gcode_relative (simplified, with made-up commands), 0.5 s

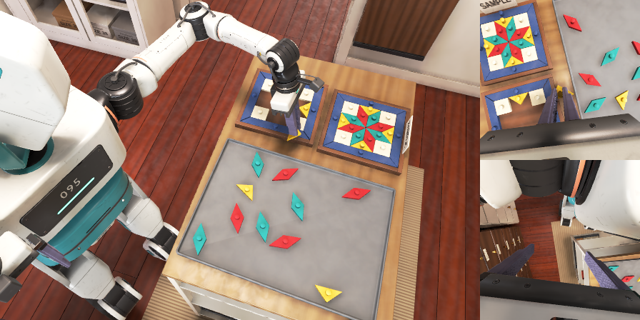R 213 -181 226, 0 0 -100, 0 100 0, 128. L 400 518 98, 26 4 -96, 16 -99 0, 14. Base. Camera 599 -67 936, -28 42 -86, 83 56 1

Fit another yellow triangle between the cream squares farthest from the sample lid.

T2 G91 G1 X-104.7 Y61.9 Z-6.9 A0.0 B0.0 C0.0 S8.4
